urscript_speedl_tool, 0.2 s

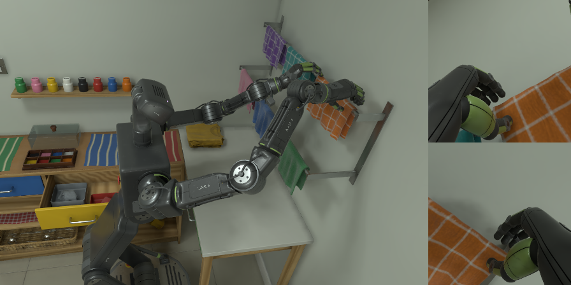R 484 480 897, 64 73 23, 69 -68 26, 31, tips 15 25 124, 21 71 125, 4 71 125, -12 71 122, -27 72 109. L 440 496 1096, 99 14 2, -14 99 0, 31, tips 15 -25 124, 21 -71 125, 4 -71 125, -12 -70 122, -28 -72 109. Base. Camera 1383, 6 60 79, 100 -10 0

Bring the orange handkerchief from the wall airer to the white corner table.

speedl(in_tool([0.002, -0.003, 0.025, -0.08, 0.02, 0.03]), a=5) # right
rq_move(179) # right
set_thumb([0.000, 0.005, 0.002]) # right
set_index([-0.003, -0.005, 0.000]) # right
set_middle([0.000, 0.000, 0.000]) # right
set_ring([0.000, 0.000, 0.000]) # right
set_little([0.000, 0.000, 0.000]) # right
speedl(in_tool([-0.004, -0.002, 0.022, 0.08, 0.00, 0.00]), a=5) # left
rq_move(181) # left
set_thumb([0.002, -0.005, 0.000]) # left
set_index([0.000, 0.000, 0.000]) # left
set_middle([0.000, 0.000, 0.000]) # left
set_ring([0.000, 0.013, 0.000]) # left
set_little([0.000, 0.012, 0.000]) # left
set_base([0.000, 0.000, 0.00])
